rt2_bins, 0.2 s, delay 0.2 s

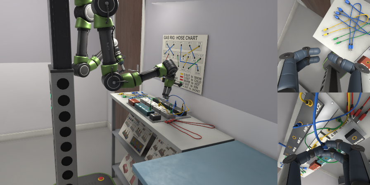R 507 -173 969, -1 19 -98, -73 -67 -12, 0, tips 0 -9 127, 12 12 131, -12 -2 128. L 356 337 1060, 10 33 -94, 49 -84 -24, 17, tips 0 17 129, 12 -16 131, -12 -16 131. Base. Camera -230 -1314 1334, 41 88 -24, 91 -42 3

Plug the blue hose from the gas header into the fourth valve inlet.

0 121 127 131 107 95 138 255 128 129 127 128 126 127 128 127 128 128 128 128 128 128 128 221 128 128 128 128 128 128 128 128 128 128 128 128
